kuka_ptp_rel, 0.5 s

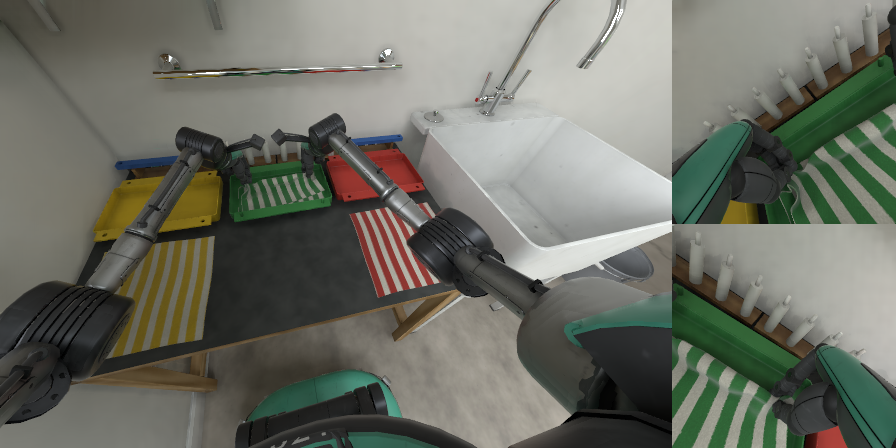R joints 60 9 -35 61 20 -65 29, 707 -87 48, 0 10 -99, 100 0 0, 1, tips 14 39 123, 25 49 125, 6 61 123, -10 43 56, -22 41 51. L joints 59 11 -35 64 20 -65 29, 701 95 47, 1 -9 -100, -100 1 -1, 0, tips 17 -52 120, 24 -55 125, 6 -50 121, -10 -43 56, -22 -42 51. Torso joints 200. Base. Head -14 42. Camera 157 -20 500, 59 -18 -79, -24 -97 4

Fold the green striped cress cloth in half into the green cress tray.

R: PTP_REL {A1 1.37, A2 -1.24, A3 0.06, A4 -4.26, A5 0.17, A6 2.24, A7 -1.04}
R: GRIP(0.0)
L: PTP_REL {A1 1.37, A2 -1.22, A3 0.01, A4 -4.05, A5 0.13, A6 2.05, A7 -0.97}
